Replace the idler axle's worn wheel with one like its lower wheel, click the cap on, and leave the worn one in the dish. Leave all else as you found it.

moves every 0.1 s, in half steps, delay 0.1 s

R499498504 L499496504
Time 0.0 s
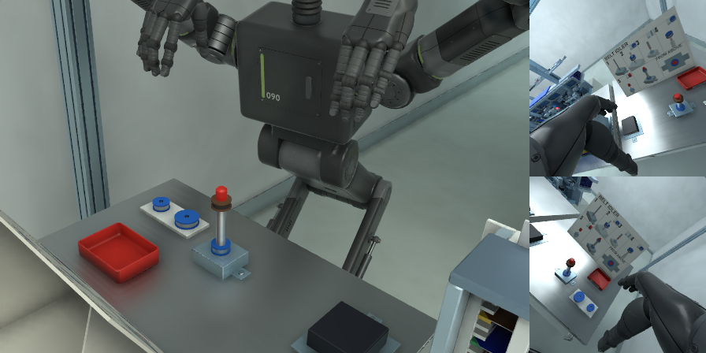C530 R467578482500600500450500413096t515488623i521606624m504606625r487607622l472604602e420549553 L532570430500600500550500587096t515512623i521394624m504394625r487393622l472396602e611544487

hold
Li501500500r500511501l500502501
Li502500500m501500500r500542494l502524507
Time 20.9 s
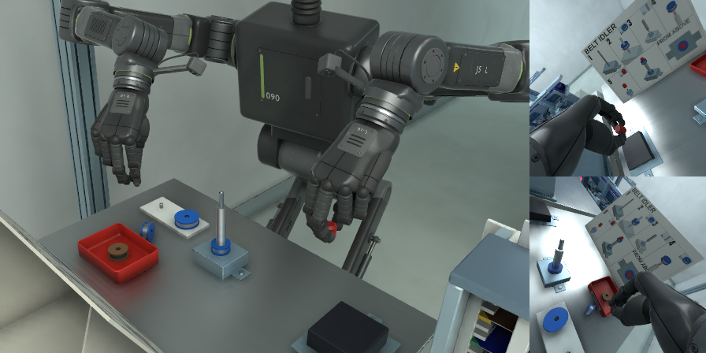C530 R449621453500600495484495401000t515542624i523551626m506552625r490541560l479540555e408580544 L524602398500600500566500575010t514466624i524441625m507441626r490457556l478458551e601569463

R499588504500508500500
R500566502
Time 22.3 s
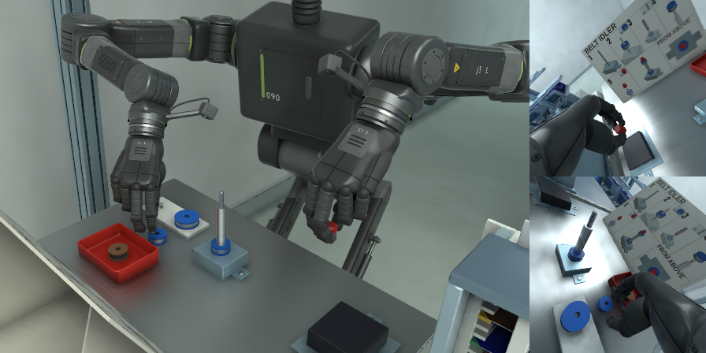C530 R456638451500600496497496400038t515520625i524572626m506573625r490541563l479539558e409589541 L524602398500600500566500575009t515466624i524441625m506441625r490457556l478458551e601569463

R510492496500462500500r500500502l500500501
R512492496500462500500i500501500
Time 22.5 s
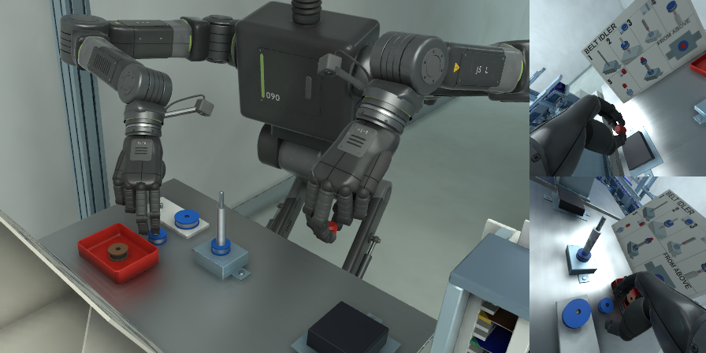C530 R457637450500600496510496401048t515515624i524578626m506578625r490541564l479539559e408589541 L524602398500600500566500575009t515466624i524441625m506441625r490457556l478458551e601569463

R510492496500466498500r500499501
R508494499500470498500r500499501
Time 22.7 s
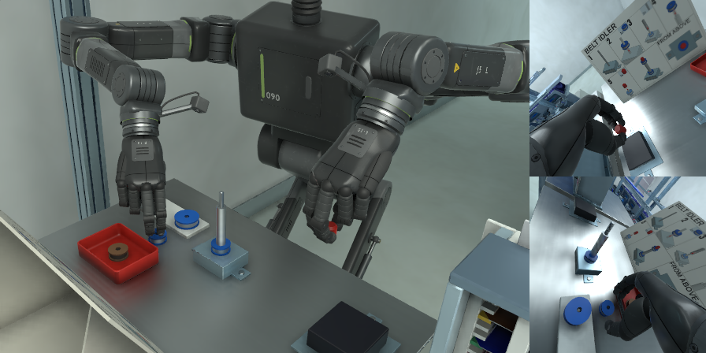C530 R458637450501600496523496403049t515515624i524579625m506578625r490541565l479539560e408590541 L524602398500600500566500575009t515466624i524441625m506441625r490457556l478458551e601569463

R504494499498480500500
R502496502498490500500
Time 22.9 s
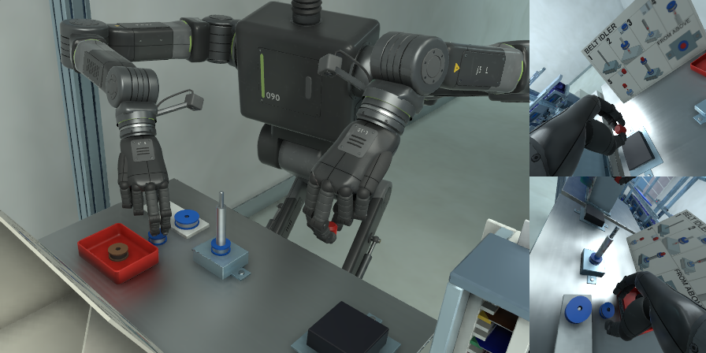C530 R459636449502600496532496405049t515515624i524579626m506578625r490540566l479539560e408591541 L524602398500600500566500575009t515466624i524441625m506441625r490457556l478458551e601569463

R500498502500498500500
hold
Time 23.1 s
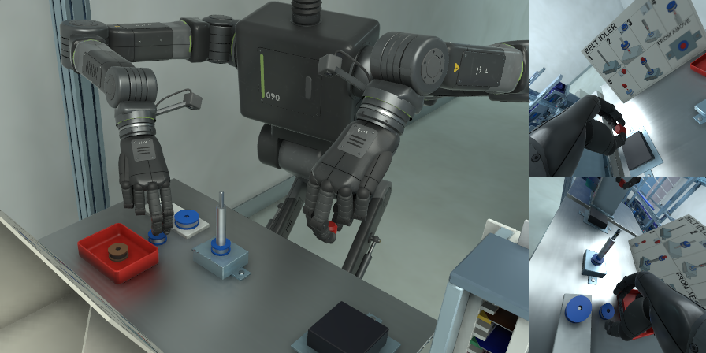C530 R459636449501600496534495406049t515515624i524579626m506578625r490540566l479539560e408592541 L524602398500600500566500575009t515466624i524441625m506441625r490457556l478458551e601569463

hold
R499512506500496500500t500503500i500497500m500497500
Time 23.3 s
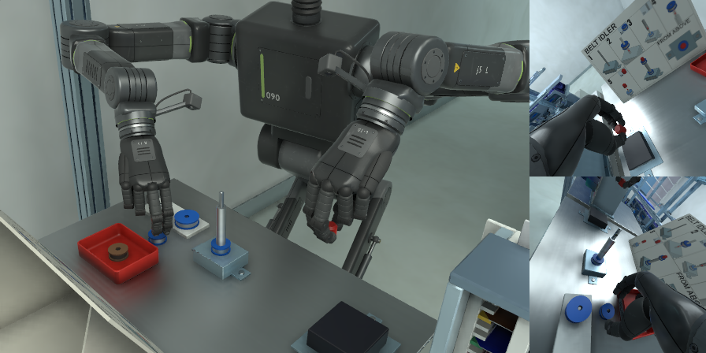C530 R459636449502600496534496406049t515515624i524579626m506578625r490540566l479539560e408592541 L524602398500600500566500575009t515466624i524441625m506441625r490457556l478458551e601569463

R501524508500492500500i500498500m500498500
R499534506t501508499i500496499m500496499r500500498l500500498
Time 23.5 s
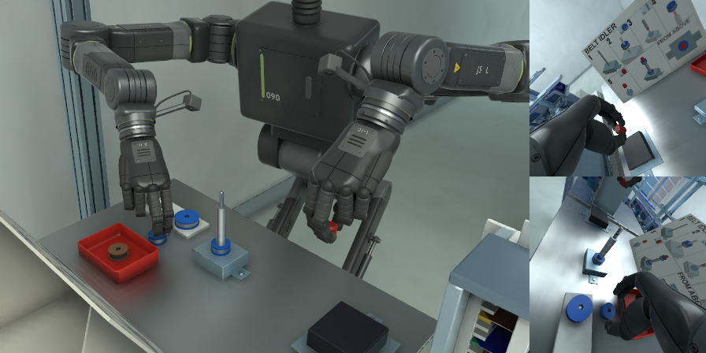C530 R459638449501600496536496407046t515516624i524577626m506577625r490540566l479539560e408592541 L524602398500600500566500575009t515466624i524441625m506441625r490457556l478458551e601569463

R499532504t500504500i500495500m500496500r500500501l501500500
R498524502t500504500i500495500m500495500r500500501
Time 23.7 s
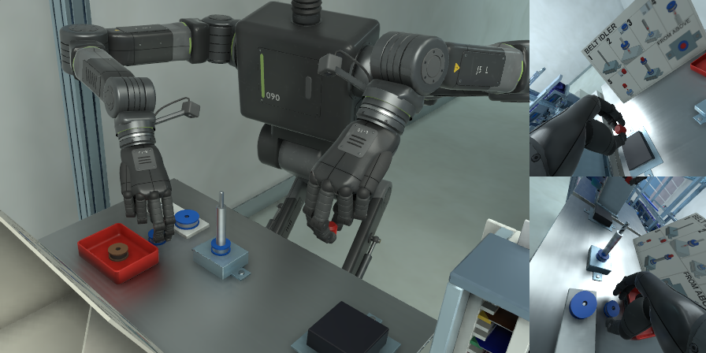C530 R459641450502600496537496407040t515520624i524575625m506575625r490540565l479539559e408594541 L524602398500600500566500575009t515466624i524441625m506441625r490457556l478458551e601569463

R500510502t500503500i500496500m500496500l500500501
Rt500503500i500495500m500495500
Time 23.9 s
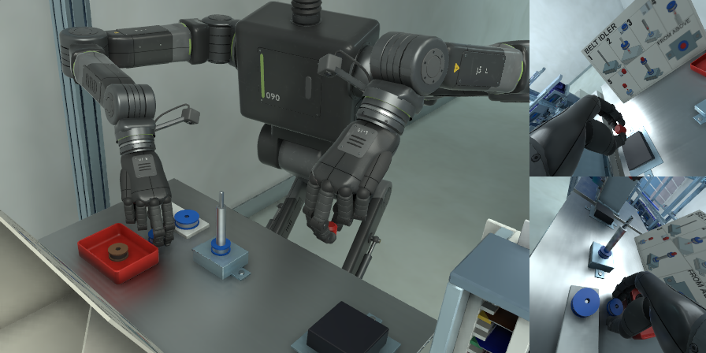C530 R459644450502600496537496407035t515522624i524572625m506572625r490540566l479539560e408596541 L524602398500600500566500575009t515466624i524441625m506441625r490457556l478458551e601569463

Rt500504500i500495500m500496500
Ri500496500m500496500
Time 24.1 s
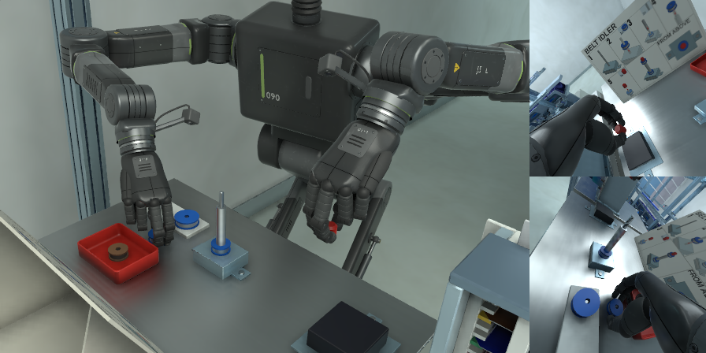C530 R459644450502600496537496407031t515523624i524569625m506569625r490540566l479539560e408596541 L524602398500600500566500575009t515466624i524441625m506441625r490457556l478458551e601569463

Rt500504500i500495500m500495500
Rt500505500i500495500m500495500
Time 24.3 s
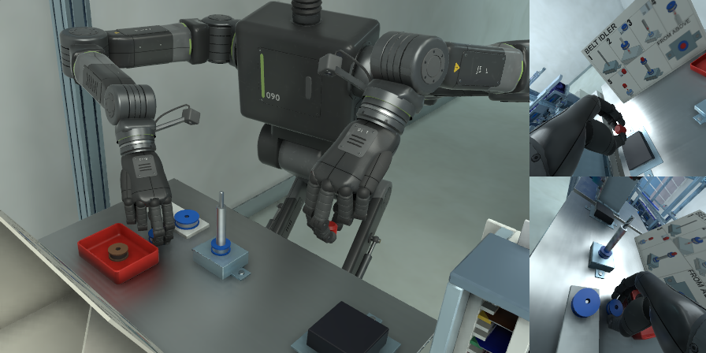C530 R459644450502600496537496407028t515524624i524566625m506567625r490540566l478539560e408596541 L524602398500600500566500575009t515466624i524441625m506441625r490457556l478458551e601569463

Rt500499500i500495500m500501500
R498498502t500504499i499499499m500499499
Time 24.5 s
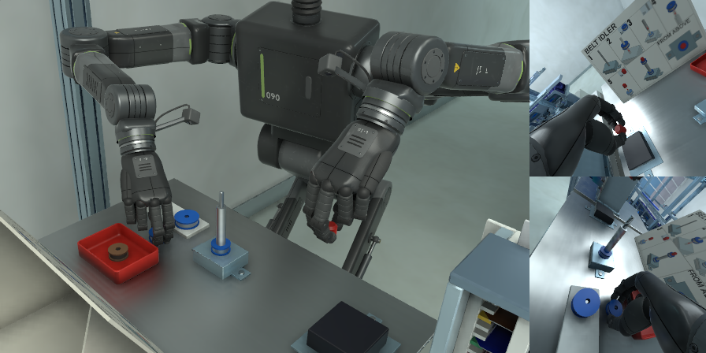C530 R459644450502600496537496407025t515524625i524564626m506565626r490540566l478539560e408596541 L524602398500600500566500575009t515466624i524441625m506441625r490457556l478458551e601569463

R498488502t501508498i499498499m500497499r500500498l501500498
R498472502t501513497i499496498m500494498r500500497l501500497
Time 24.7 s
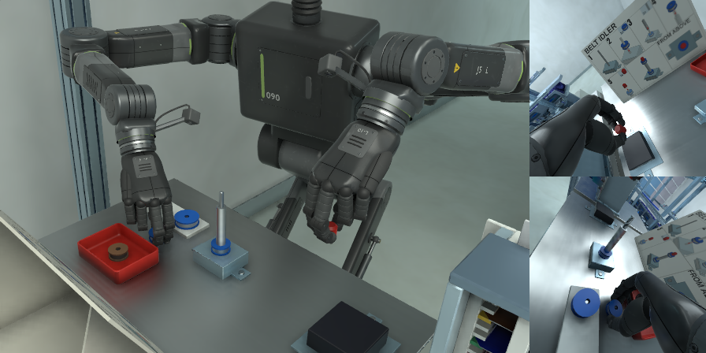C530 R459644450502600497537496407025t515524624i524564625m506565625r490540566l478539560e408596541 L524602398500600500566500575009t515466624i524441625m506441625r490457556l478458551e601569463

R500448502500502500500i499495499r500500497
R501426504500506500500i499494498r500500497l501500497
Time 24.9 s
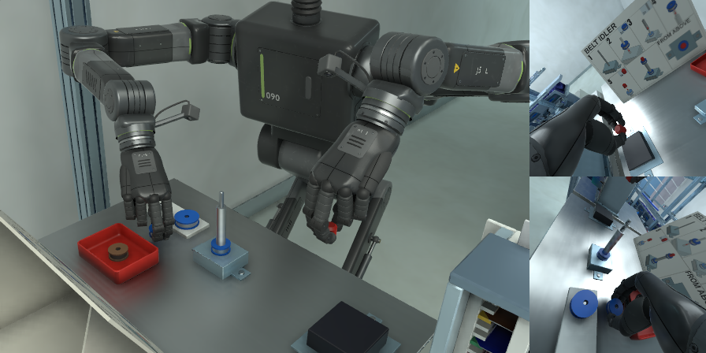C530 R459641450502600496537496407022t515527624i524564625m507564625r490540564l479539558e408595541 L524602398500600500566500575009t515466624i524441625m506441625r490457556l478458551e601569463

R503408504500508500500r500500497e508448499
R506396499498510500500r500500497l501500498
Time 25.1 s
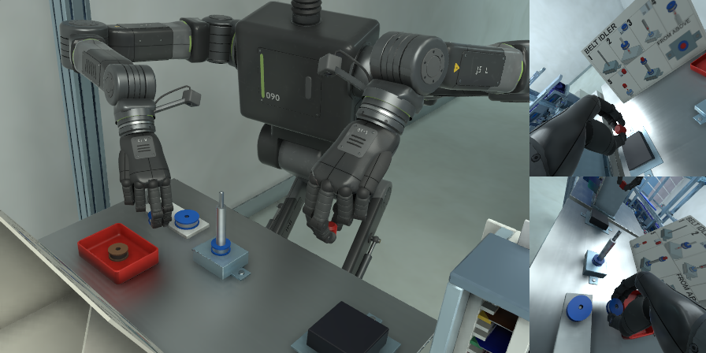C530 R459633450502600496535496406022t515527624i523563625m507564625r490540562l479539556e408592541 L524602398500600500566500575009t515466624i524441625m506441625r490457556l478458551e601569463

R523396490500514500500r500500497l500500498
R545406480500518500500
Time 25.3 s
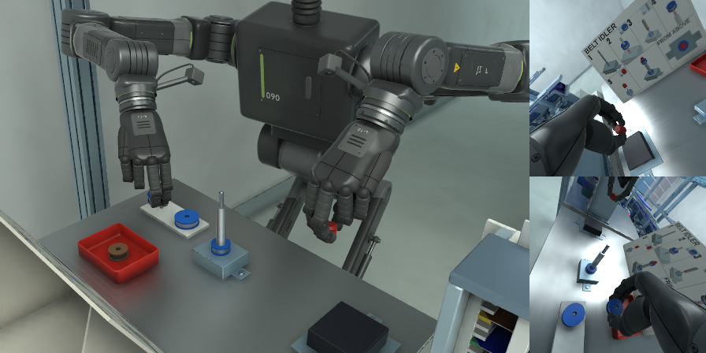C530 R460622449501600496531496405022t515527624i523563625m507564625r490540560l479539555e409585541 L524602398500600500566500575009t515466624i524441625m506441625r490457556l478458551e601569463

R568424471500520500500r500501497l500500498
R585444462500520500500
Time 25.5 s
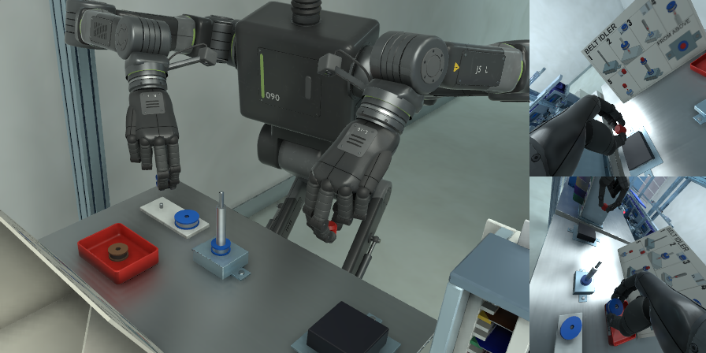C530 R465613446501600496525496403022t515527624i523563625m507564625r490540559l479539554e413580538 L524602398500600500566500575009t515466624i524441625m506441625r490457556l478458551e601569463

R595458458500520500500
R594466456500520500500r500501499l500501499
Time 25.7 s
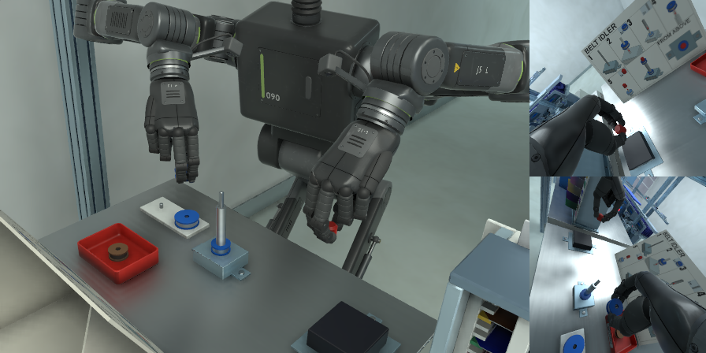C530 R475608442501600497518496402022t515527624i523563625m507564625r490540558l479539553e420575532 L524602398500600500566500575009t515466624i524441625m506441625r490457556l478458551e601569463

R575482466498516500500
R542512483498510500500
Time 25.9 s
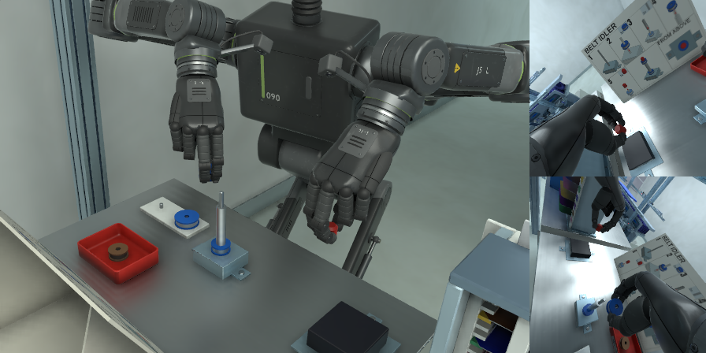C530 R484605437501600497511497401022t515527624i523563625m507564625r490541557l479540552e429571526 L524602398500600500566500575009t515466624i524441625m506441625r490457556l478458551e601569463

R514526496498506500500m499495498r499501499l500501499
R500518502
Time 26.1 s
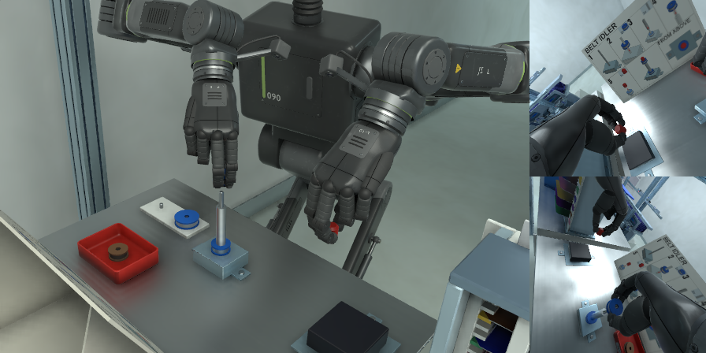C530 R488608436500600496508496400022t515527624i523563625m507564625r490541557l479540552e434570523 L524602398500600500566500576009t515466624i524441625m506441625r490457556l478458551e601569463

R499504504
R501498504
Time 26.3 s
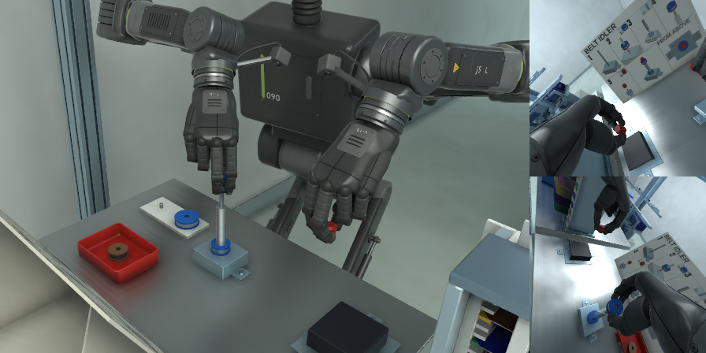C530 R487609436500600496508496400021t515527624i523563625m506563625r490542556l478541551e434571523 L524602398500600500566500575009t515466624i524441625m506441625r490457556l478458551e601569463

hold
hold
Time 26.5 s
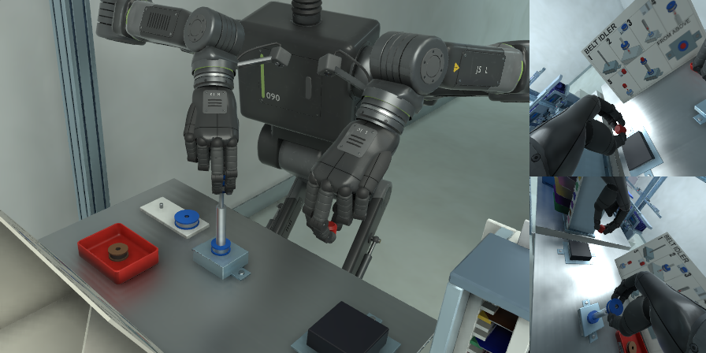C530 R488609436500600496508496400021t515527624i523563625m506563625r490542556l478541551e434571523 L524602398500600500566500575009t515466624i524441625m506441625r490457556l478458551e601569463

hold
R496500501
R494502501
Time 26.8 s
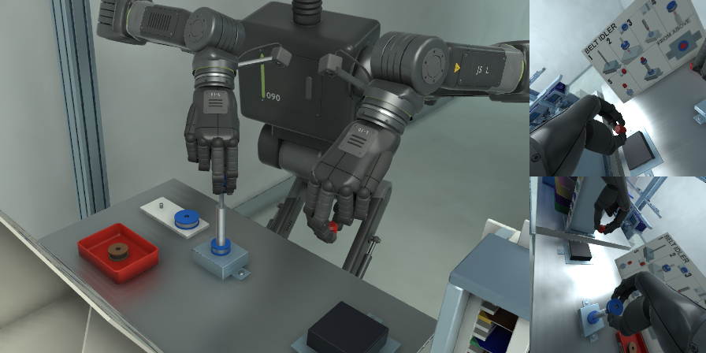C530 R488609436500600496508496400021t515527624i523563625m506563625r490542556l478541551e434571523 L524602398500600500566500575009t515466624i524441625m506441625r490457556l478458551e601569463

R494502501
Lt499492498
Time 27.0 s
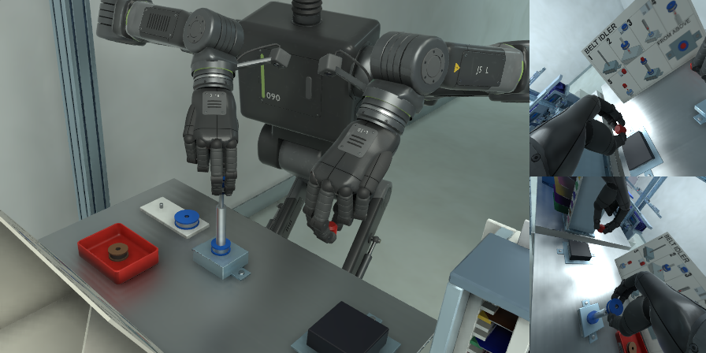C530 R487610436500600496508496400021t515527624i523563625m506563625r490542556l478541551e434572523 L524602398500600500566500575009t515466624i524441625m506441625r490457556l478458551e601569463

hold
hold
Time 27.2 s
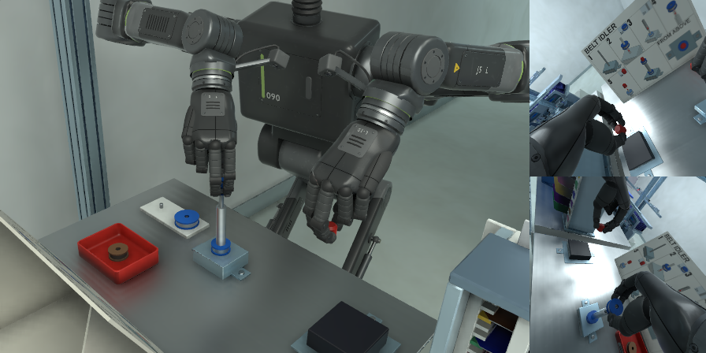C530 R487610435500600496508496400021t515527624i523563625m506563625r490542556l478541551e434572523 L524602398500600500566500575009t515466624i524441625m506441625r490457556l478458551e601569463

hold
Rt500510498i500495499r500501500l500501500
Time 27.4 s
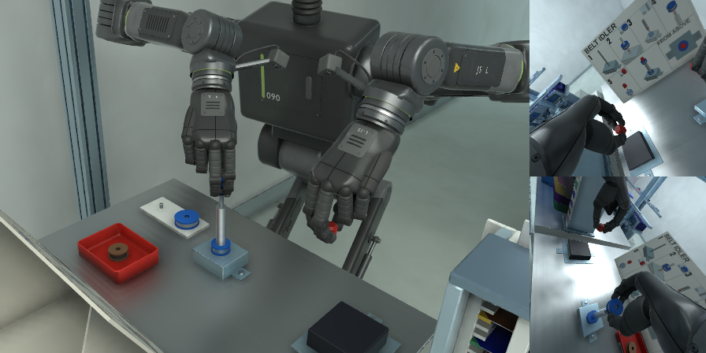C530 R487610435500600496508496400021t515527624i523563625m506563625r490542556l478541551e434572523 L524602398500600500566500575009t514466624i524441625m506441625r490457556l478458551e601569463

R501502504
R501508504
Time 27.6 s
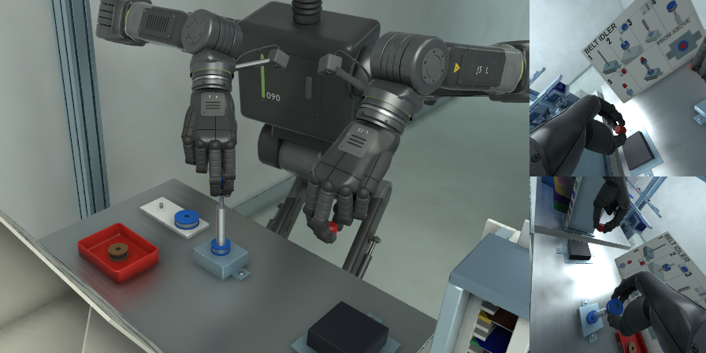C530 R487610435500600496508496400021t515527624i524563625m506563625r490542556l478541551e434572523 L524602398500600500566500575009t514466624i524441625m506441625r490457556l478458551e601569463

R501508504
hold
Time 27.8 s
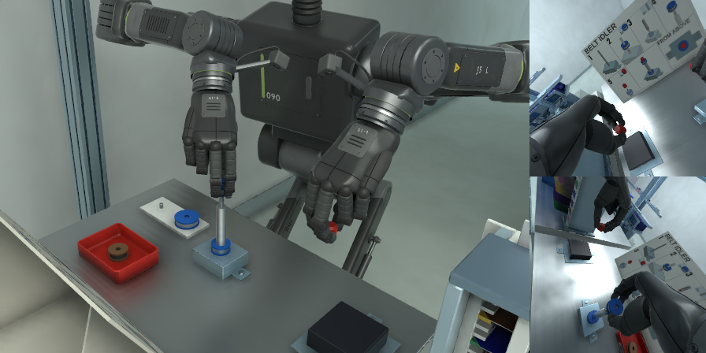C530 R487611436500600496508496400021t514527624i524563625m506563625r490543556l478542551e434572523 L524602398500600500566500575009t514466624i524441625m506441625r490457556l478458551e601569463

hold
hold
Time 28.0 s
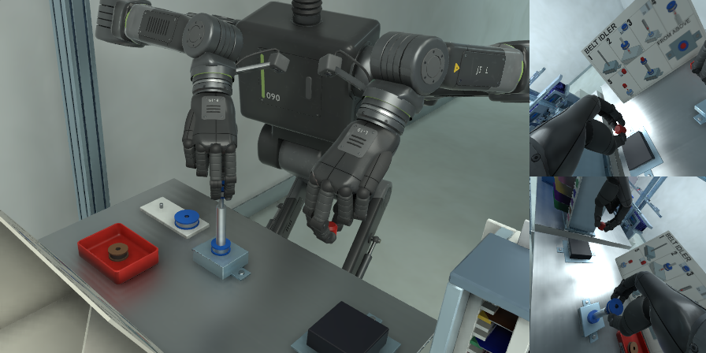C530 R487611436500600496508496400021t514527624i524563625m506563625r490543556l478542551e434573523 L524602398500600500566500575009t514466624i524441625m506441625r490457556l478458551e601569463

R498508502
R498518502
R498524502
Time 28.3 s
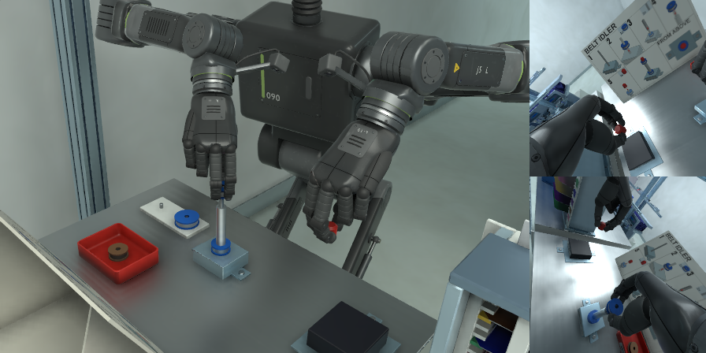C530 R487612436500600496508496400021t514527624i524563625m506563625r490543556l478542551e433573523 L524602398500600500566500575009t514466624i524441625m506441625r490457556l478458551e601569463

R500522502t501507499i499496499m500497499
R501514504t500502500i500499500m500499500
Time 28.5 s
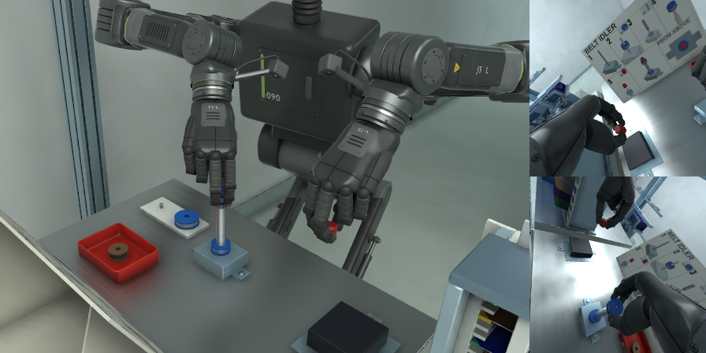C530 R487615435500600496508496400021t514527624i524563625m506563625r490543556l478542551e433574522 L524602398500600500566500575009t514466624i524441625m506441625r490457556l478458551e601569463

R501506504t500499500i500501500m500501500
Ri500501500m500501500
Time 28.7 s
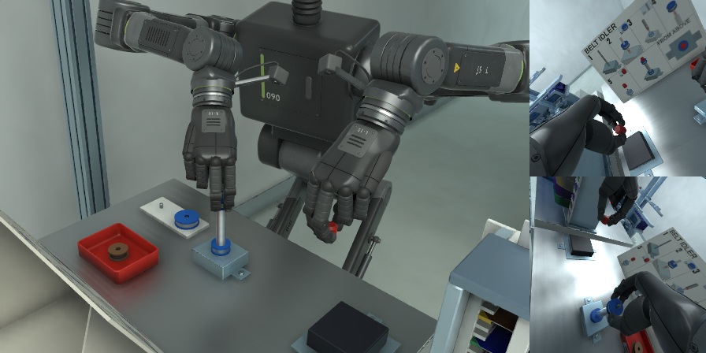C530 R487617435500600496508496400022t514527624i524564625m506564625r490543556l478542551e433575522 L524602398500600500566500575009t514466624i524441625m506441625r490457556l478458551e601569463

Rt500498500i500502500m500502500
R498498502t500498500i500503500m500503500
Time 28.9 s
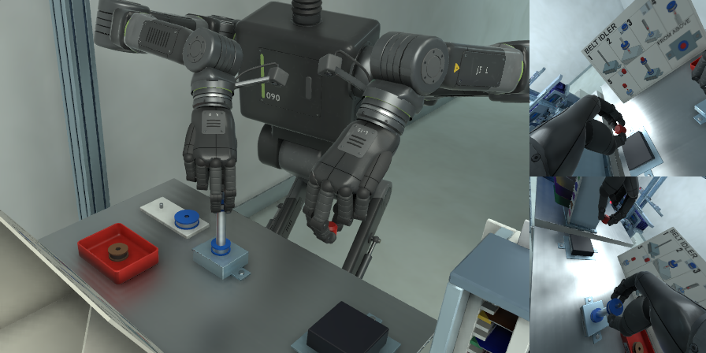C530 R487617436500600496508496400024t514526624i524565625m506564625r490543556l478542551e433575522 L524602398500600500566500575009t514466624i524441625m506441625r490457556l478458551e601569463

Rt501495500i500507500m500507500r500499501l500499501
Rt501496500r500499504l500500503
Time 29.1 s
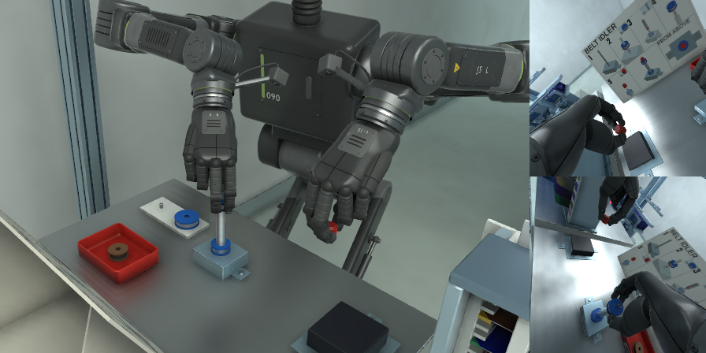C530 R487617436500600496508496400027t514525624i524566625m506566625r490543556l478542551e433575522 L524602398500600500566500575009t514466624i524441625m506441625r490457556l478458551e601569463

Ri500504500l500499504
Rm501502500r500499507l502497504
